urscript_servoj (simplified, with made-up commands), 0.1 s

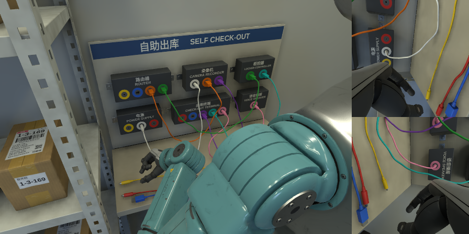R joints 24 39 -52 137 -18 -115 23, 381 -280 105, 3 -69 -72, 99 10 -6, 13, tips 15 27 124, 15 66 125, 7 44 74. L joints 11 37 -29 129 -18 -89 13, 441 323 86, 15 65 -74, -98 19 -4, 12, tips 15 -28 124, 15 -66 125, 7 -43 74. Torso joints 285. Base. Camera -62 400 625, 78 -30 -54, -38 -93 -2
right: servoj([0.4267, 0.6721, -0.9007, 2.3854, -0.3120, -2.0126, 0.3987])
right: rq_move(221)
right: set_thumb([0.015, 0.027, 0.124])
right: set_index([0.015, 0.066, 0.125])
right: set_middle([0.007, 0.044, 0.074])
left: servoj([0.1899, 0.6453, -0.5126, 2.2484, -0.3113, -1.5463, 0.2267])
left: rq_move(224)
left: set_thumb([0.015, -0.028, 0.124])
left: set_index([0.015, -0.066, 0.125])
left: set_middle([0.007, -0.043, 0.074])
set_torso([0.285])
set_base([0.000, 0.000, 0.0000])

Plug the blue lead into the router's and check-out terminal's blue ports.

right: servoj([0.2870, 0.5530, -0.8275, 2.3150, -0.5235, -2.0082, 0.4020])
left: servoj([0.1781, 0.6199, -0.5278, 2.2050, -0.3735, -1.5994, 0.2491])
set_base([0.000, 0.000, 0.0001])
